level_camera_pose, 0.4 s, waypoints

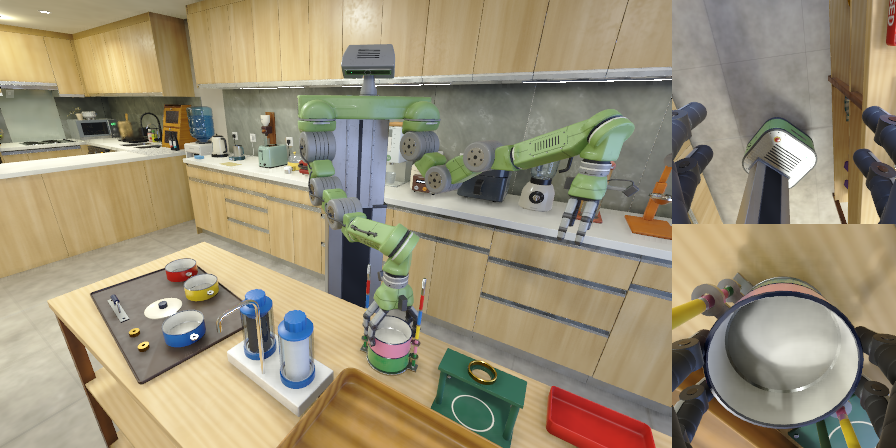R 147 553 646, 0 100 0, 96 0 29, 98, tips 19 -57 147, 18 56 147, -18 56 147, -18 -57 147. L 632 307 755, 0 100 0, -70 0 -72, 115, tips 19 66 147, 18 -65 147, -18 -65 147, -18 65 147. Base. Camera 642, 0 37 93, 100 -1 0
R537638412500600500596500529098t500500500i500500500m500500500r500500500 L658577439500600500430500428115t500500500i500500500m500500500r500500500 B500500500

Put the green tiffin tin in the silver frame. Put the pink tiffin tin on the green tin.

R537639411500600500596500529099t500499500i500501500m500501500r500499500
